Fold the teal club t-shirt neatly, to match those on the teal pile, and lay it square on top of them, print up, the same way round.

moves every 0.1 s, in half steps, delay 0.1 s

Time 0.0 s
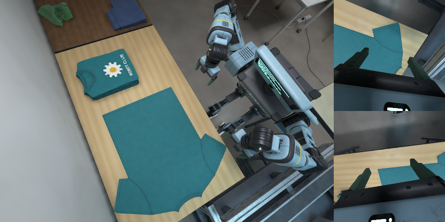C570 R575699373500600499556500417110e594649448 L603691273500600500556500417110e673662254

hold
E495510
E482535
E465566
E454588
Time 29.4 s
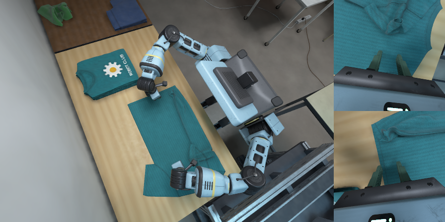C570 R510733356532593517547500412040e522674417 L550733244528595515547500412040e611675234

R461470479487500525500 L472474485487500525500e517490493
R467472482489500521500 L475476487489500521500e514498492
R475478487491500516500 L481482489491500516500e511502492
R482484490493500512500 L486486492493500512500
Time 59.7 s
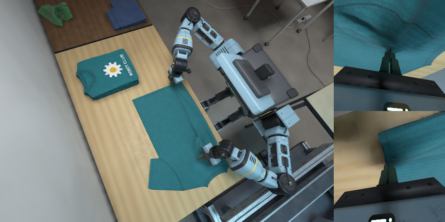C570 R535747384491599495547500412002e555679461 L578746259465592482547500412005e663695229

L500500500
hold
R499502502500500500513 L501500498500500500510
R498502504 L503500495
R497500505500500500517 L505500491500500500520
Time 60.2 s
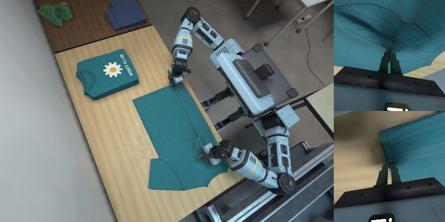C570 R535748384491599495547500412015e555679461 L578746259465592482547500412014e663695229

R497498505 L506500489
R497500505500500500507 L506500489500500500512
R497500505 L506500489
R497498505 L505498491
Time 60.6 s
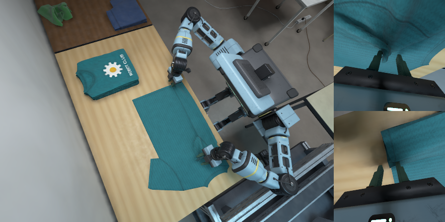C570 R534748386491599495547500412035e555680462 L579746257465592482547501412040e665695228

R499494502 L502494496
R500488500 L500488500
R498482499 L500482500
R498472499 L498472499
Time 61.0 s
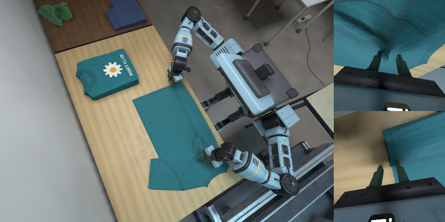C570 R534746386491599495547500412035e555679463 L580744256465592482547501412040e666695228

R496460498501500498500 L496460498501500498500
R494452494 L492452498
R490450493501500498500 L490450497502500496500e489470508
R485454490502500496500 L487454495503500495500e487474507
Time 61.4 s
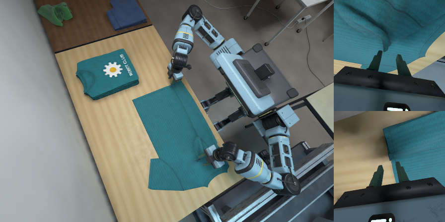C570 R533737385492600496547500412035e556676462 L579735256466592483547501412040e665692228

R482460488502500496500 L483458493503500495500e482478508
R479466484503500495500 L480466491504500493500
R476472480503500495500 L476472489503500490500
R473478479503500495500 L474476488503500490500
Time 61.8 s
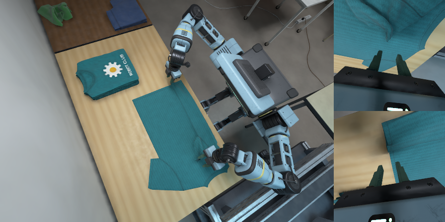C570 R529728382495600497547500412035e556672458 L575727254471594485547500412040e661687230

R470484479503500495500e485496465 L473484487505500491500
R472488480503500495500 L473490490505500491500
R477494483503500495500 L480494491504500493500
R486498488 L487496495
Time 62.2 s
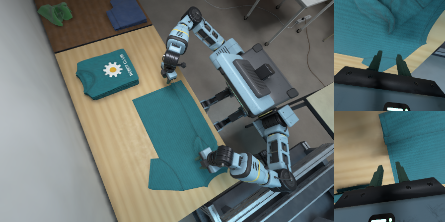C570 R523725378499600499547500412035e553670450 L569724252478597488547500412040e654685233

L495498497
hold
L500500500500500500500
hold
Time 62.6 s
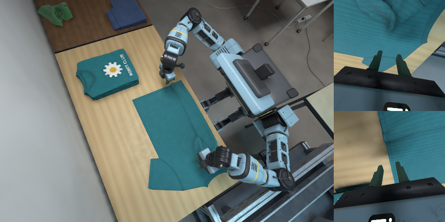C570 R522725377500600500547500412035e552670448 L568723252478597488547500412040e652685234

L502500501501502498495
L506500506500506496500
L514502512502510492490
L520506518505516487500
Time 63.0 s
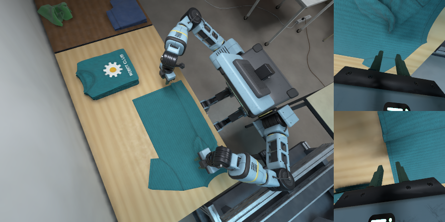C570 R522725377500600500547500412035e552670448 L569723252480597489544499410028e652685234

L522512519507520483489
L521516520507522483500
L520520518507522483486
L519524515506522481500
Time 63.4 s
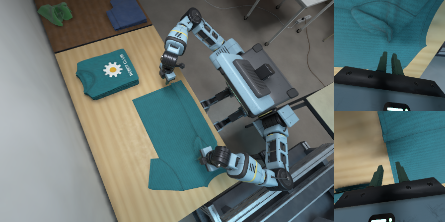C570 R522725377500600500547500412035e552670448 L574726256490599496530499405007e651686234

L516530513505518482500
L511538508503512490500
L509542505502506496500e505510496
R500500500 L507538504501502498500e505510496
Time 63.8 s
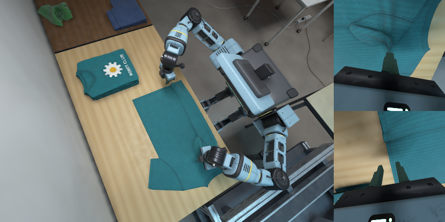C570 R522725377500600500547500412035e552670448 L577733259500600500519500402000e649688234

L504526502
L502514501
hold
hold
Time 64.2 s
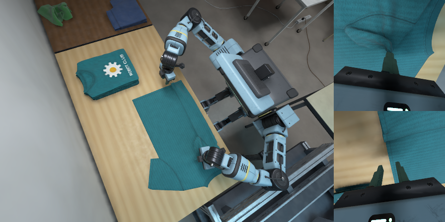C570 R522725377500600500547500412035e552670448 L578738259500600500518500402000e650690234

hold
L498502499
L498508499
L498512499
L498512499
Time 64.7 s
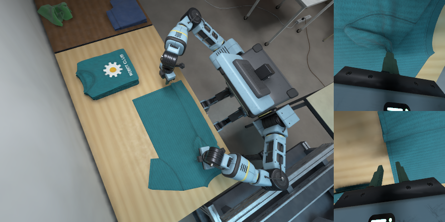C570 R522725377500600500547500412035e552670448 L577739259500600500518500402000e650691234

L498510499
L498510499
L498512499
L498512499
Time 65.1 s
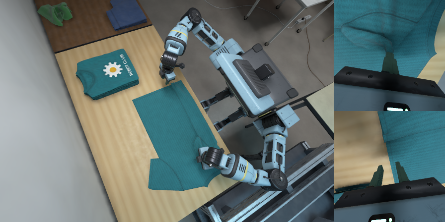C570 R522725377500600500547500412035e552670448 L577741259500600500518500402000e650692233

L499512502
L499512502
L498512499
L498510499
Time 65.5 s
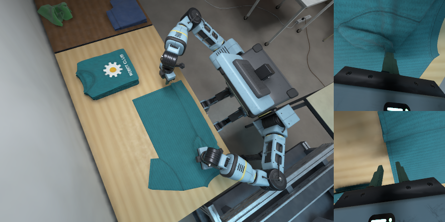C570 R522725377500600500547500412035e552670448 L577744259500600500518500402000e649693233

L498510499
L498512499
L498512499
L498512499
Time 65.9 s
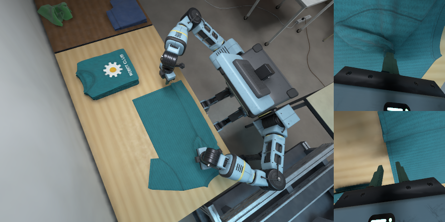C570 R522725377500600500547500412035e552670448 L576746259500600500518500402000e649694233

L498512499
L498512499
L498508499
hold
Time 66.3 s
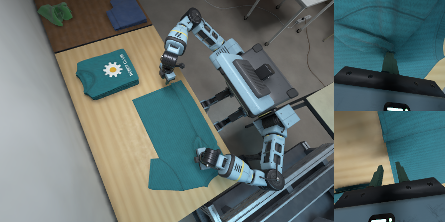C570 R522725377500600500547500412035e552670448 L576749258500600500518500402000e649696233

L500502500
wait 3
R498500499500498500500 L500492500
R498500499500494500500 L500480500500502500500
R498500499500490500500 L499468502499504502500e501478503
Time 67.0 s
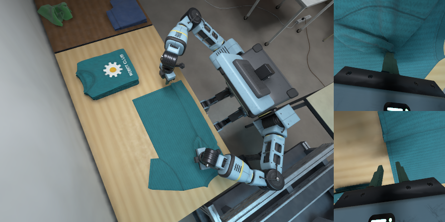C570 R522725377500600500548500412035e552670448 L576748258500600500518500402000e649695233

R496502498500488500500 L499460502499504502500
R495502497500486500500 L500456500502504501500
R495502497500482500500 L500460500502506501500
R495500497500480500500 L498464499500514500500
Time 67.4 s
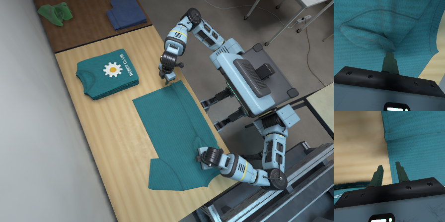C570 R521725377500600500555500416035e552670447 L576740259500600500516500401000e649691234

R495502497500478500500 L495472497500524500500
R493502496500474500500 L488476496500532500500
R491502495500472500500 L482478495500534500513
R491502495500470500500 L477478492498536499500
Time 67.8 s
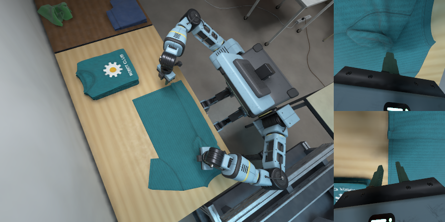C570 R520726376500600500568500427035e551671446 L575734258499600500499500400000e648689235

R493504496500470500497 L471480491498536499518
R494504494500472500500 L467482489500536500500
R494502494500472500500 L466486491500538500505e473492517
R491502495500470500500 L466488491500538500500e474490518
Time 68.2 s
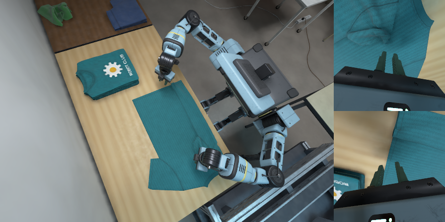C570 R518726375500600500583500444032e550672445 L569729256500600500473500404018e643688237

R491504495500470500500 L468488492500536500505
R491502495498470499500 L473490495500536500500
R493502496498470499500 L479496498500538500500
R493502496500472500500 L485498503499538502500
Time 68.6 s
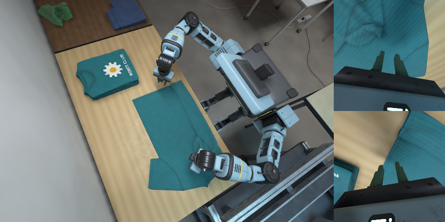C570 R516727374501600500594499466032e549673443 L562727255500600501444501417028e636687242

R493504496500472500500 L490500506499536502500
R494502494500470500500 L494500506500536500500
R493502496500470500500 L494502506500536500500
R491502495499472502500 L493502508500536500500e495498504
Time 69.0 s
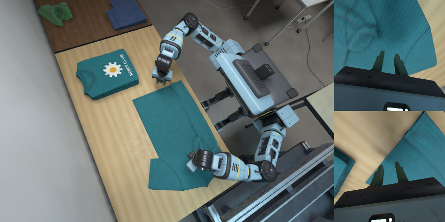C570 R515727373501600500599499485032e548674442 L560727256500600500426500433028e634688243

R491504495499472502500e494510494 L495502509500538500500e495496502
R494504494500470500500e494512494 L495502509500538500500e497498505
R493504496501470498500e495510493 L496506507498536499500
R492500493500470500500 L496506507500536500500
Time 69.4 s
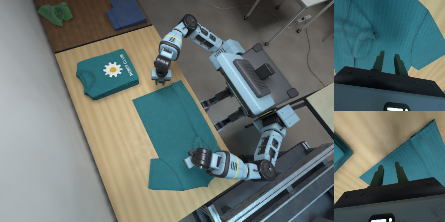C570 R513728372500600500600500507032e547676441 L559727257500600501410500456028e633688244

R493502496500472500500 L496508507500536500500
R493504496500474500500 L496510507500534500500
R493502496500476500500 L496508507500530500500
R495502497499478502500 L497508505500526500500
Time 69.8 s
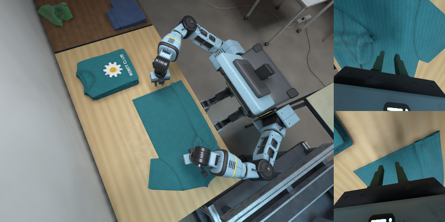C570 R512729371501600500596499527032e547676439 L558729259500600500402500481028e632689244

R495502497499482502500 L498508504500524500500
R495502497500484500500 L500508504500520500500
R496500498500486500500 L500508504500516500500
R498500499500490500500 L499506502500512500500
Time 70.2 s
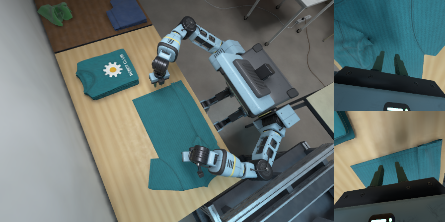C570 R510729371500600500591500541032e546677438 L557730260500600500400500499028e632690244

R498500499500492500500 L499504502500510500500
hold
L499502502
hold
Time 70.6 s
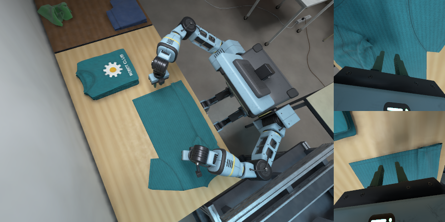C570 R510729371500600500588500547032e546677438 L557731260500600500400500506028e631691244

hold
B501500500
B509500500
B523500500
B538500500
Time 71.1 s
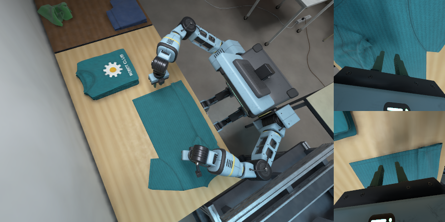C570 R510728370500600500589500547032e545677438 L557731260500600500400500506028e630691244

B549500501
B556500501
B557500500
L500500500 B552500500
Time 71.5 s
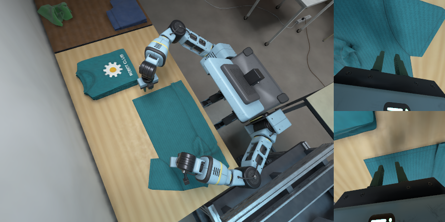C570 R492729361500600500588500547032e528677428 L539732251500600500400500506028e613691234

B542500500
B528500500
B512500500
hold
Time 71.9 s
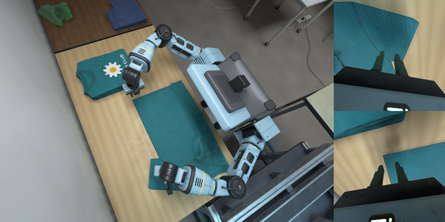C570 R475729352501600501588499547032e511677419 L522732242500600500400500506028e597691226

hold
hold
hold
R498502499
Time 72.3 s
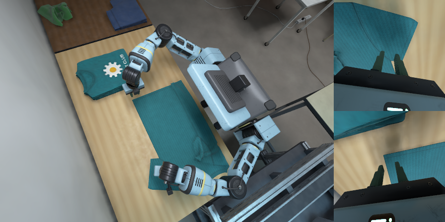C570 R475729352500600500588500547032e511677419 L523731242500600500400500506028e597691226

hold
hold
R500506500 L489502494
R500514500 L480504487
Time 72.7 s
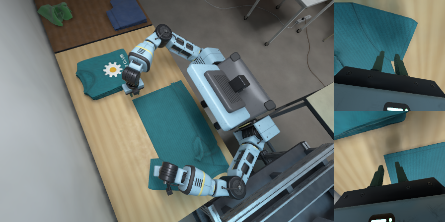C570 R475729352500600500588500547032e511677419 L522732242500600500400500506028e597691226

R500524500 L469508481
R498530499 L463512475
R498534499 L461520476
R500536500 L464524478
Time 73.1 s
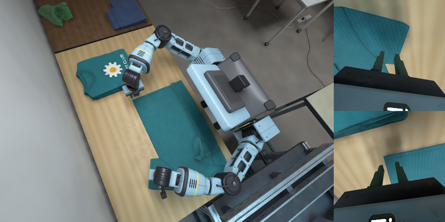C570 R475734352500600500588500547032e510679419 L515734237500600501400500506028e592692229

R500536500 L469526481
R498534499 L476530485
R500534500 L481538489
R500532500 L484542491
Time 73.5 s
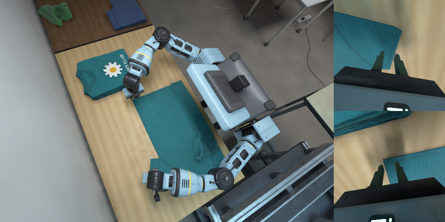C570 R475742351500600500588500547032e510681419 L509740234500600501400500506028e586695234

R500524500 L489536494
R500518500 L495526497
L498514499
hold
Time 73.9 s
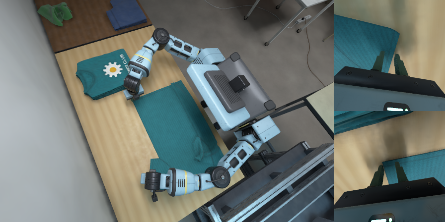C570 R475747351500600500588500547032e509683419 L507747233500600500400500506028e584699236

hold
R500500500
hold
R500504500 L500504500
R500508500 L500508500
R498512499 L502510501
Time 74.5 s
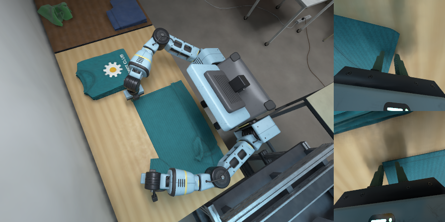C570 R475747351500600500588500547032e509684419 L507748233500600500400500506028e584699236

R498512499 L503510499
R501510498 L503512499498498499500
R501510498497500501500 L503512499e501498498
R500512500 L502512501
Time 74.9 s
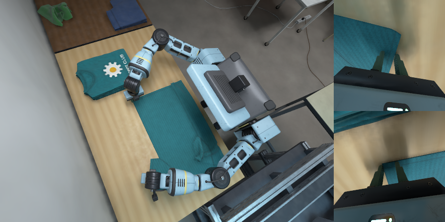C570 R475750351500600500588500547032e509685419 L508750233500600500400500505028e585700235

R499512502 L500510500
R500512500 L503512499
R500500500 L500500500
hold
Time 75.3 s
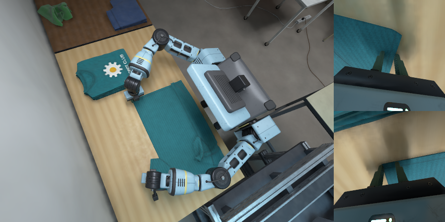C570 R475751351500600499588501547032e509685420 L508751233499600499400499505028e585700235

hold
hold
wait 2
R502502501 L500502500
R502504501 L500504500
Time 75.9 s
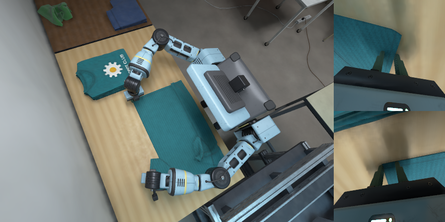C570 R475751351500600499588500547032e509685420 L508751233500600500400500505028e585700235

R500506500
L500506500
hold
R500506500
R500508500 L500508500
hold
R500508500500500500494 L502506501501500498495
R502508501
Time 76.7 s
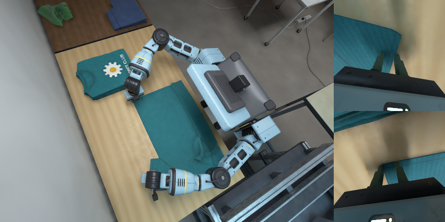C570 R475751351500600499588501547032e509685420 L508751233500600499400500505028e585700235

R505506503500500500490 L504508500500500500497
R504508505 L505508498
R503508504500500500496 L505508498501500498495
R505506503 L505508498
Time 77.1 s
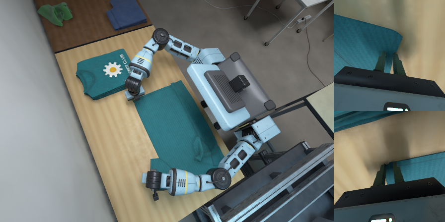C570 R476751352500600499588501547021e509685421 L508751233499600500400499505021e586700234

R504508502501500498495 L504508500501500498497
R505508503 L507508499
R504508505500500500494 L507508499500500500493
R506506506500500500494 L508508498498500499493
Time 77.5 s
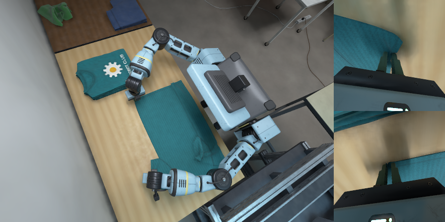C570 R477751352500600499588500547005e509685421 L510751233500600500400500505007e587700233

R504508505 L507508499
L504508500501500498500
L503508499
R502506501
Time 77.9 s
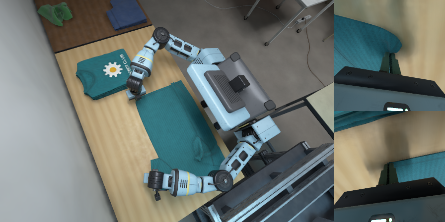C570 R478751353500600499588501547003e509685422 L510751233499600500400499505004e588700232

hold
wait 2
R499504502 L501500498
R499500502500500500500 L503492499498498499500
R501496503 L502482501499494502500
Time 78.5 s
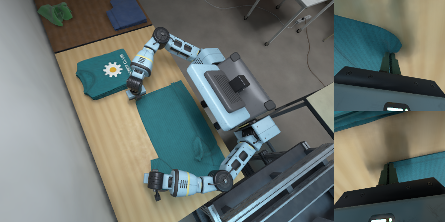C570 R478751353500600499588500547003e509685422 L511750233500600500400500505004e588700232

R502492501499500502500 L502470501499492502500
R502486501 L504462502499492502500
R502482501500500504500 L507456504501492503500
R505480503 L512450507501488503500
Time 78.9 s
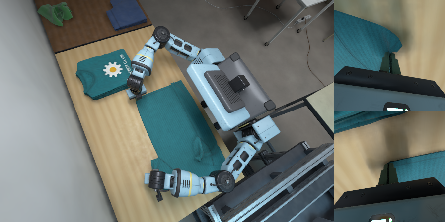C570 R478748353499600499588502547003e510684423 L511744233499600499400499499004e589698231

R507478504498500504500 L518446510499486502500
R509478505 L522446514498486504500
R509478505498500504500 L525446513500488504500e525470484
R511478506 L530448516501488503500e525472484
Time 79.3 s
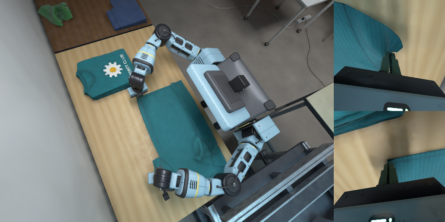C570 R480744354496600498588504547003e511682425 L515732235496600498401496490004e592693229

R514480508499500502500 L533450518499486502500e526474487
R514482508498500504500 L536454522498486504500e526476485
R516484509 L540458522500486504500e533480481
R518484510498500504500 L542460523501486503500e535484482
